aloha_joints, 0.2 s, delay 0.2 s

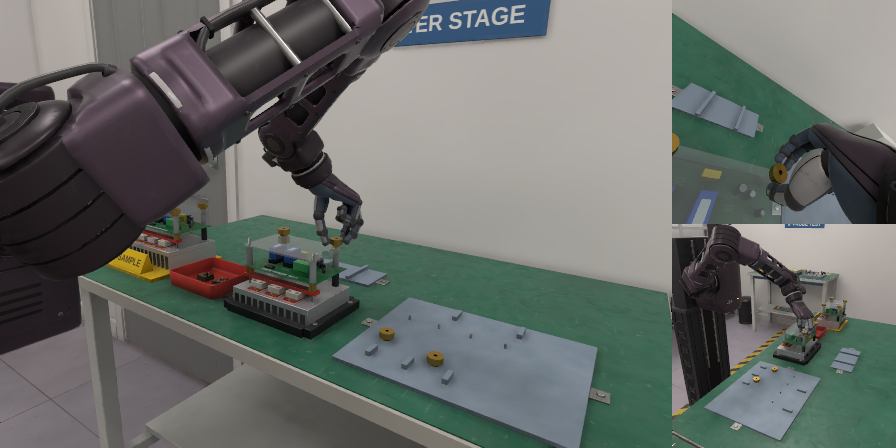R joints 126 20 -131 110 77 -66 112, 521 -77 126, -1 -1 -100, 91 -41 0, 23, tips 12 21 104, 20 57 106, 5 56 105, -8 36 47, -18 35 43. Torso joints 564. Base. Camera -59 -476 324, 80 55 -24, 57 -82 2
[2.206, 0.350, -2.295, 1.913, 1.349, -1.147, 1.960, 0.29, 0.012, 0.021, 0.104, 0.020, 0.057, 0.106, 0.005, 0.056, 0.105, -0.008, 0.036, 0.047, -0.018, 0.035, 0.043, 0.564, 0.000, 0.000, 0.000]

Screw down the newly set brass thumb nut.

[2.087, 0.676, -2.160, 1.939, 1.326, -0.748, 0.936, 0.31, 0.012, 0.020, 0.105, 0.020, 0.059, 0.106, 0.006, 0.058, 0.106, -0.008, 0.034, 0.053, -0.018, 0.033, 0.048, 0.564, 0.000, 0.000, 0.000]
